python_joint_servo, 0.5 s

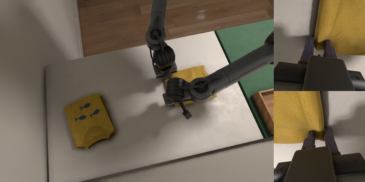R joints -3 0 -39 76 -31 -76 6, 238 33 17, -16 8 -98, 87 -45 -17, 27. L joints -6 7 -18 83 -34 -84 -66, 305 155 24, -15 8 -99, -87 46 17, 27. Torso joints 786. Base. Camera 554 201 764, -20 -27 -94, -74 67 -3
right.servo_j([-0.054, -0.002, -0.687, 1.327, -0.534, -1.325, 0.111])
right.gripper.move(0.027)
left.servo_j([-0.098, 0.119, -0.316, 1.448, -0.596, -1.472, -1.146])
left.gripper.move(0.027)
torso.move(0.786)
base.move(0.000, 0.000, 0.000)

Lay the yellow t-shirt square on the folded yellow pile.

right.servo_j([-0.061, 0.005, -0.713, 1.333, -0.518, -1.316, 0.120])
right.gripper.move(0.012)
left.servo_j([-0.117, 0.129, -0.316, 1.464, -0.598, -1.466, -1.142])
left.gripper.move(0.013)
